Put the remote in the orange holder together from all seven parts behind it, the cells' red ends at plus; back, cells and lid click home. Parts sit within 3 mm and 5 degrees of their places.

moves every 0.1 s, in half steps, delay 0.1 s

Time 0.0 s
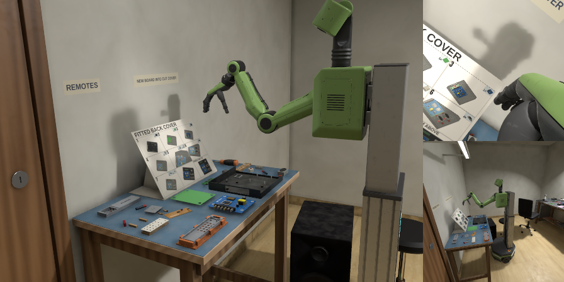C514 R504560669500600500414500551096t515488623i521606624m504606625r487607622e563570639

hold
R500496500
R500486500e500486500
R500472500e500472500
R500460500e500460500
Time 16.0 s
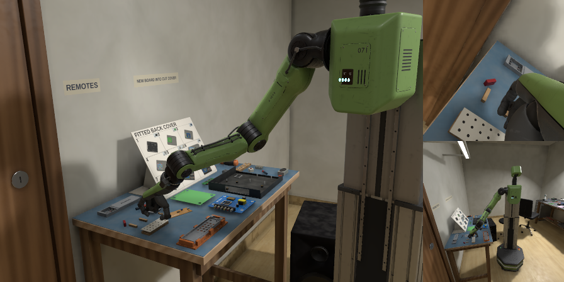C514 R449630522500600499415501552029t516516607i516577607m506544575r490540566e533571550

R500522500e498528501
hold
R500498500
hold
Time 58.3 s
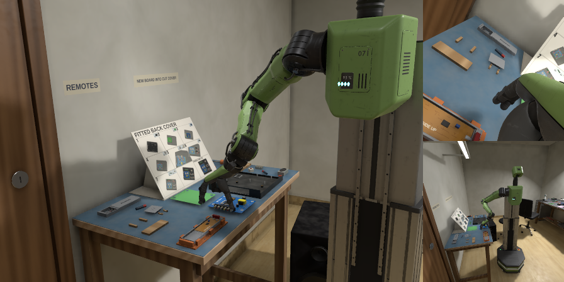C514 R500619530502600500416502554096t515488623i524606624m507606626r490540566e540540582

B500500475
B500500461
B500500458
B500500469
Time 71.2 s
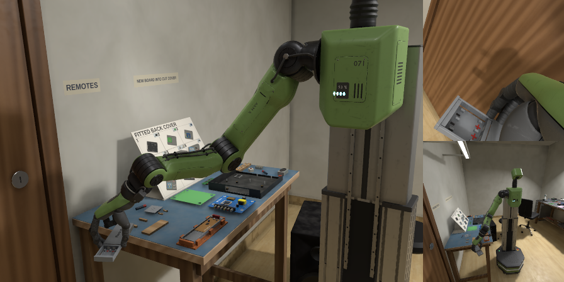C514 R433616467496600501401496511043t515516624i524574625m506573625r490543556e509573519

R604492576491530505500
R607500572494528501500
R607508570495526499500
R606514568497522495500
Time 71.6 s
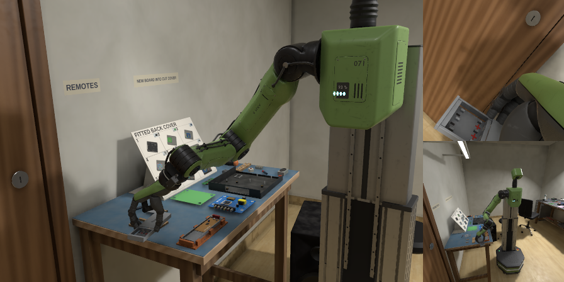C514 R456614485492600496406494535043t515516624i524573625m506573625r490543556e520569547

R605518569502520492500t502517497i499492498
R599518567504518491500
R590516564506516490500
R571512551507512492500
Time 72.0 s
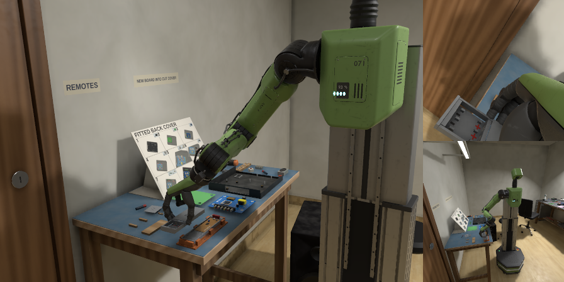C514 R477616500496600497412498547043t516515624i524573625m506573625r490543556e527563561

R551508535505510493500
R526504517
R509504504
R502502499
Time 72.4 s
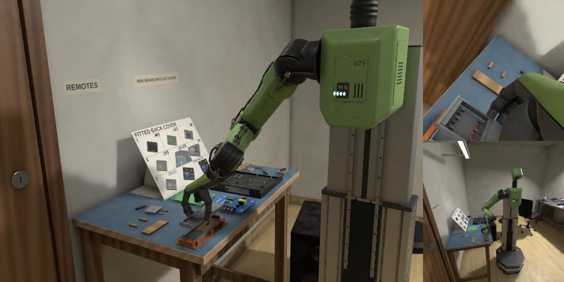C514 R486618507499600500415500552043t516515624i524573625m506573625r490543556e530561564

hold
hold
R501504502500498500500t500518497i499493499m500491498
R500508504502496499500
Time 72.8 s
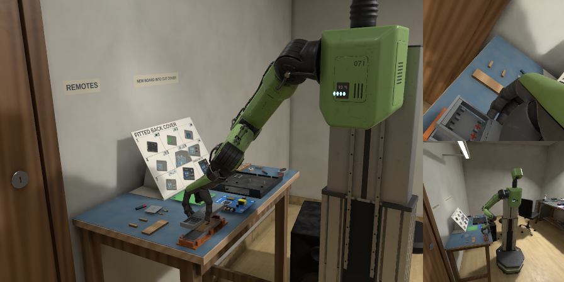C514 R486618506500600500414500552043t516515624i523573625m506573625r490543556e530562564

R500506504502496499500
hold
hold
hold
R500504500
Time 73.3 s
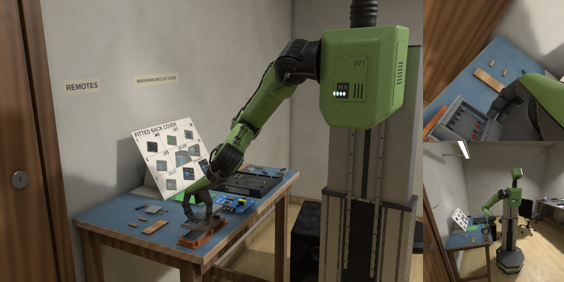C514 R486619507500600501413500550043t515515624i523574625m506573625r490543556e530561565

R500516500e500514500
R500528500e498528501
R501530497e498534501
R501518497e500520500
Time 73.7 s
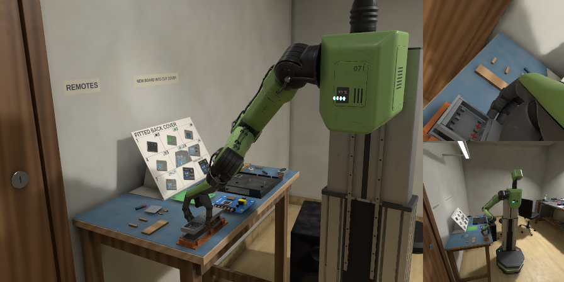C514 R486623507500600501413500550043t515515624i523574625m506573625r490543556e530564565

hold
hold
hold
R500508500e500506500
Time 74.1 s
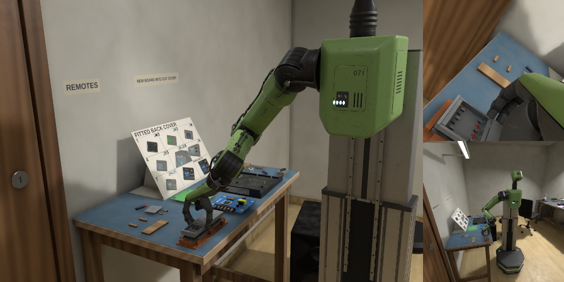C514 R486624507500600500413500550043t515515624i523574625m506573625r490543556e530566565

R500514500e500514500
R500514500e500514500
hold
hold
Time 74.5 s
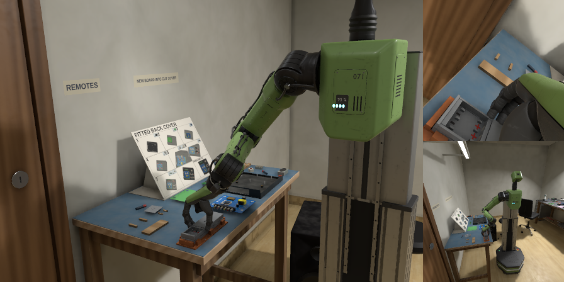C514 R486627507500600501413500550043t515515624i523574625m506573625r490543556e530569565

hold
hold
Rt500522496i499491498m500489496
Rt501533492i499485497m500483494
Rt502538489i498482496m499481493
Rt502539488m499481493
hold
Rm499480493
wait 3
R502502499
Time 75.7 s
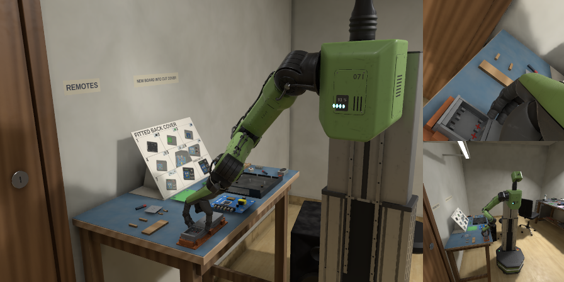C514 R486627507500600501413500550041t515517624i523573625m506573625r490543556e530569565

R502504499e501504502
R500506500e499506503
R501510502e499508503
R501512502e501508502
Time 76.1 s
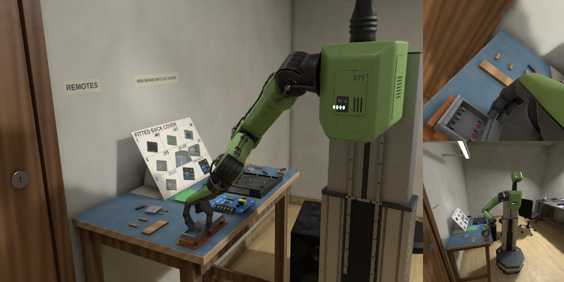C514 R486627507500600500413500550041t515517624i523574625m506573625r490543556e530570565

R499516503e503508501
R499518503t503537488i499480495m499480494e503510501
R499522503e504510502
R498526504e504512502
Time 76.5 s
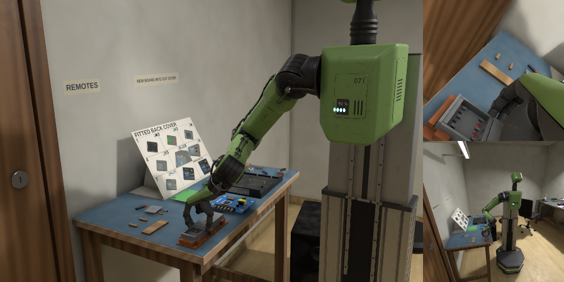C514 R486628507499600501413499550041t515518624i523575625m506575625r490543556e530571565

R498528504e505512501
R497500499500500500500e500496500
Re502492499
hold
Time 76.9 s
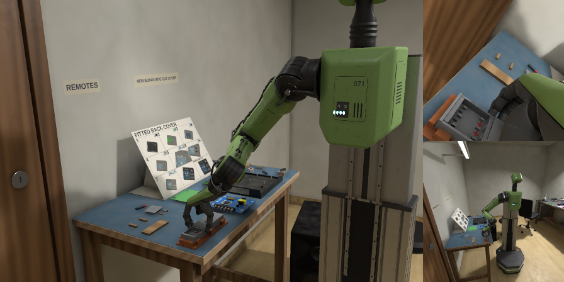C514 R486628507499600501413499550041t515517624i523574625m506574625r490543556e529571565

hold
hold
Rt502529493i499485497m500485496
Rt501510499i500495499m500495499
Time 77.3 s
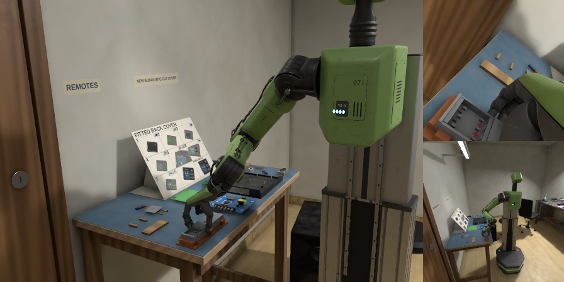C514 R486628507499600501413499550041t515517624i523574625m506574626r490543556e529572565

Rt500499500i500501500m500501500
Rt500498500i500502500m500502500
Rt500498500i500503500m500503500
Rt500497500i500504500m500504500
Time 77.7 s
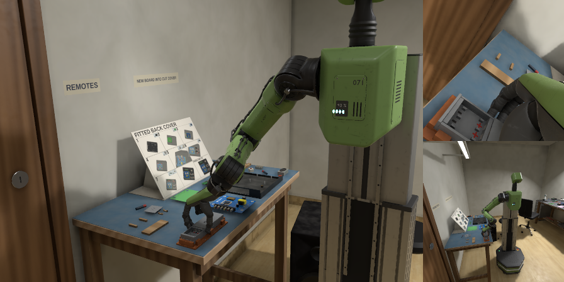C514 R486628507499600501413499550046t515514624i524576626m506576626r490543556e529572565

Rt500493500i500508500m500508500r500498504
Rt500496500i500505500m500506500r500497506
Rr500497507
Rt500501500r500499506
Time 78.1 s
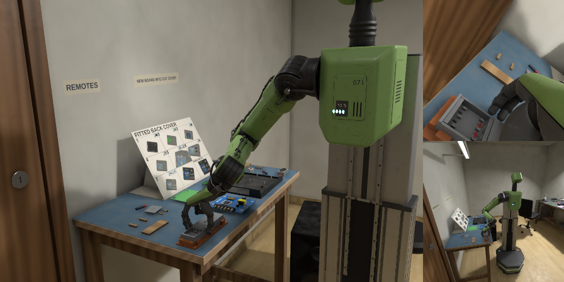C514 R486628506499600501413499550058t515509624i524583626m506583626r490540561e529572565

hold
hold
R500496500e502496499
R500484500e502484499
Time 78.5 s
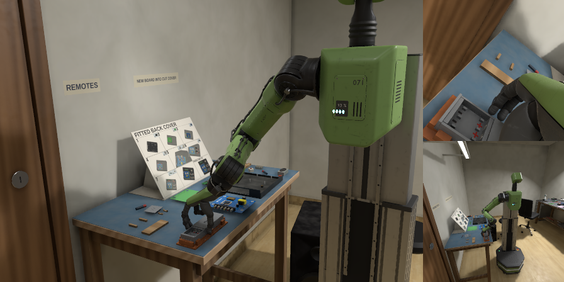C514 R486628507499600501413499550058t515510624i524583626m506583626r490540565e529572565

R500468500r500500501e500468500
R500454500e497458499
R500446500e496452500
R500448500e497452499
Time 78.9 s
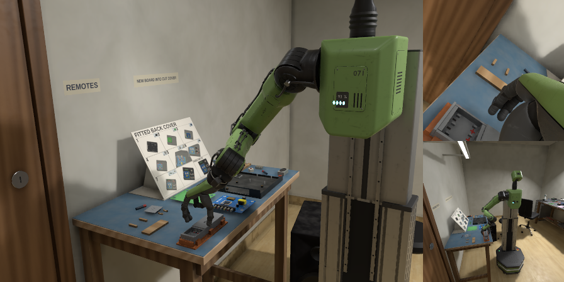C514 R486621506499600501413499550058t515510624i524583626m506583626r490540566e529566565

R498452501e498454501
R498454501e500454500
R500452500e500454500
R501458502e502456499
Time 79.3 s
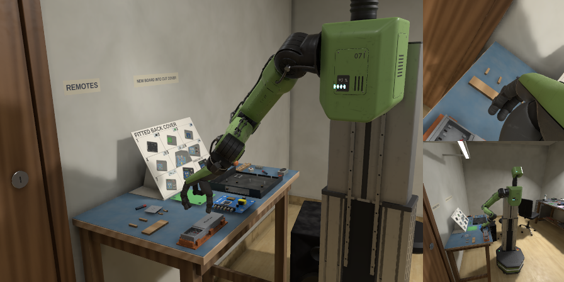C514 R486610506499600501413498550058t515510624i524583626m506583626r490540566e529556565

R501470502e504462500
Re504482500
hold
hold
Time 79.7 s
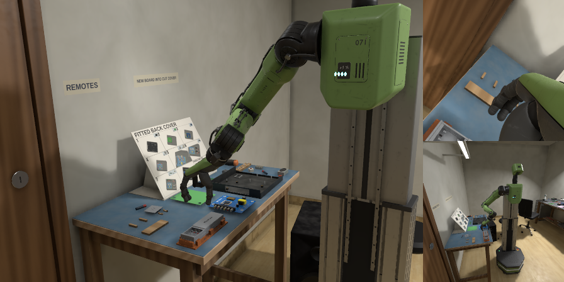C514 R486605507499600501413499550058t515510624i524583626m506583626r490540566e529548565

hold
R499498498500500500500
Ri500502500m500498499
Rt500494501i498508501m499485494
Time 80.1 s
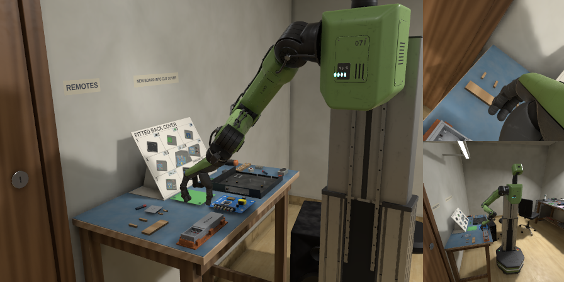C514 R486605507499600501413499550058t515510624i524583626m506583626r490540566e529549565

Rt500486500i495516500m499467476
Rt500481499i493519498m500465459
Rt500484498i494514497m501478458
hold
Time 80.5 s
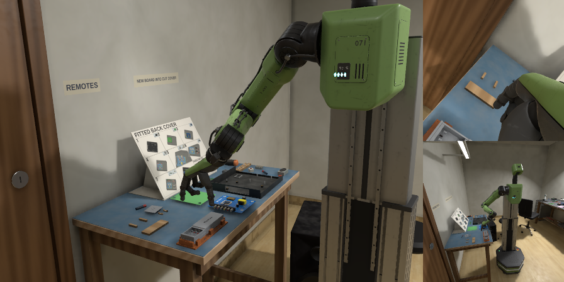C514 R486605507499600501413499550065t515494625i518601625m505547593r490540566e529549565

hold
Rm500499497
Rt500499500
Rm500500499 B499500498
B496500489
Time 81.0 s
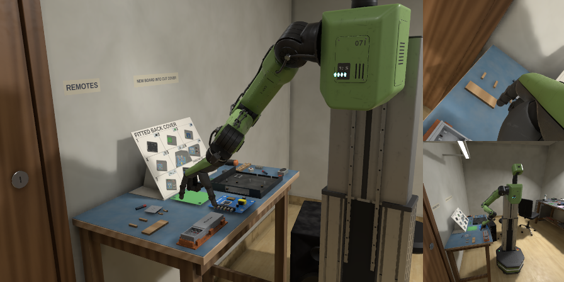C514 R486605507499600501413499550071t515488623i516605624m506543575r490540566e529549565

B491500472
R502500503 B485501454
B481501441
R506498506 B478501435
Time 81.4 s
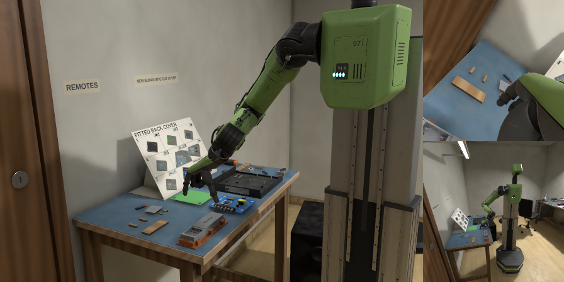C514 R490605521500600501419499558072t515488623i516605624m506544574r490540566e542549577

R504498502 B478501435
B480501440
B484501451
B490501467
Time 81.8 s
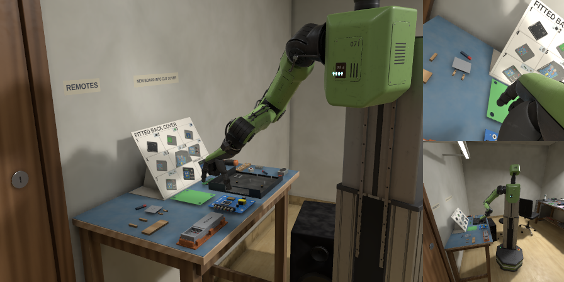C514 R502605545499600501429499570072t515488623i516605624m506544574r490540566e559548590

R496500498 B496500486
R494500494
R494500494
hold
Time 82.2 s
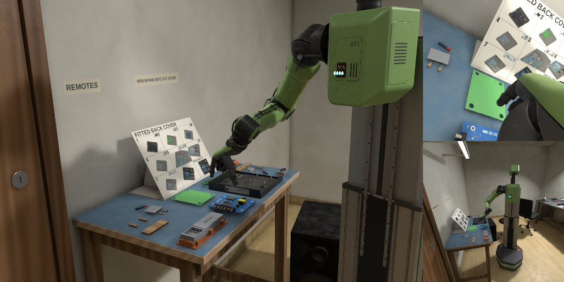C514 R507605553499600501433499575072t515488623i516605624m506544574r490540566e566549595

hold
hold
hold
R479508500501500502500t500507502i499488502
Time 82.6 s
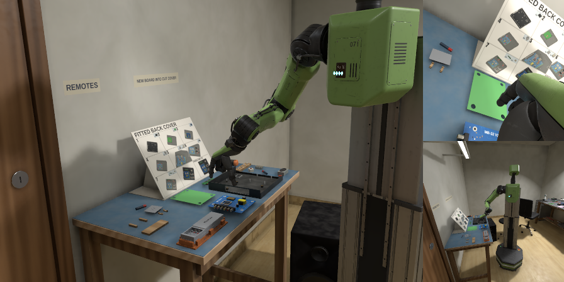C514 R506605553499600501433499574072t515488623i516605624m506544574r490540566e566549594

R456516504t500514501i499482497
R427526510504500502500t500514501i500484495
R407530515505500504500t500510500i500487486
R389532520505500504500i501488486
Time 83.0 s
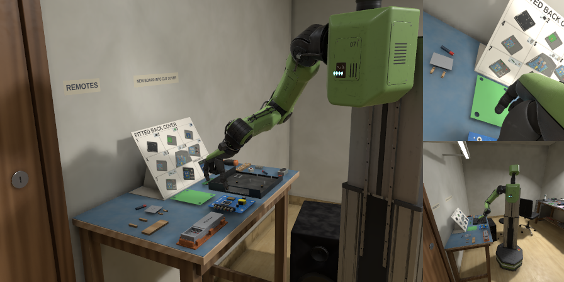C514 R495609554498600503433497574048t515502626i515586620m506544574r490540566e560553589

R381530522t500501497i501489489
R376526525504500502500t501505493i502490496
R375522528t501511485i502490499
R376520533t500511484i500495500
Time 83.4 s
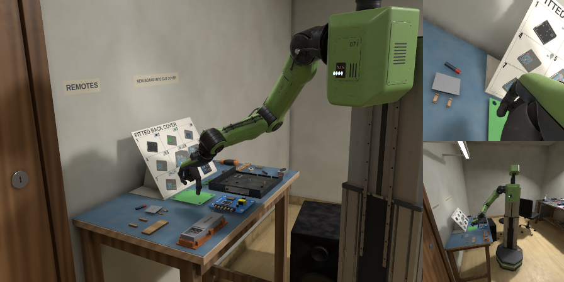C514 R474615558497600505433494574038t516506623i516574608m506544574r490540566e551557581

R376516533t500510488i500495500
R381512530498498501500t500509495i500497500
R389508525497498499500t501511498
R406506517496496498500t500504499i500498499
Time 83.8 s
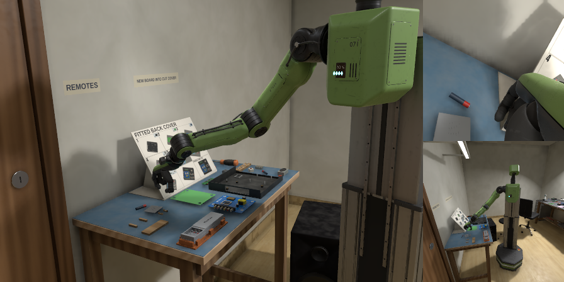C514 R448619563497600504433495574020t516520607i517566608m506544574r490540566e536558568

R424502512495496499500t501506498i502491497m500500498r500501498
R446500506495496499500t501501500i500499500m499500500r500501500
R464498502t501503501m500500501
R484498500497498499500t500501500i499501500m500500501r500500501
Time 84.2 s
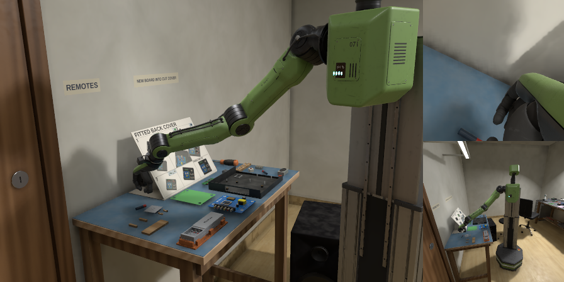C514 R432620565500600501431499573009t517527605i519560606m506544573r490541565e521553556

Rt500507498i501493497m500500498r500500498
Rt500501500i500501500m500500499r500499500
Rm500500501
R500500500i499505502
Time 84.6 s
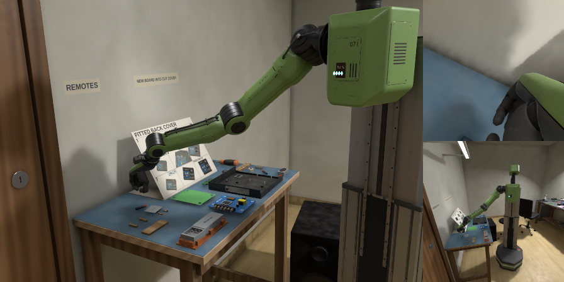C514 R429620565500600500431500572006t517531605i518561606m506543573r490540565e519552554

R500510500m500500501e500510500
R500526500e500526500
R502542499e500540500
R499552498e498544497
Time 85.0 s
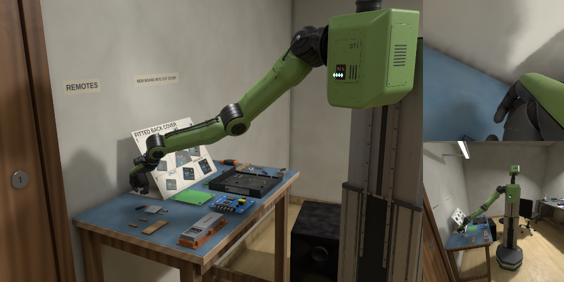C514 R430623565500600500431500572009t517529606i518564608m506543575r490540566e518554554

R499552498e498546497
R500548500e499546498
R500540500e502544503
R500526500e503538505
